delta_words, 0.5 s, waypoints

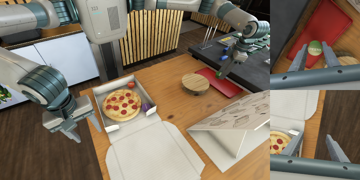R -200 450 219, 6 100 3, -89 7 -45, 70. L 477 512 593, -13 99 4, -34 0 -94, 45. Base. Camera 571, -4 72 69, 100 6 0

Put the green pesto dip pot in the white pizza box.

R left 1 L left 118 up 36 near 16 tipaway 0 close 5 B500500500
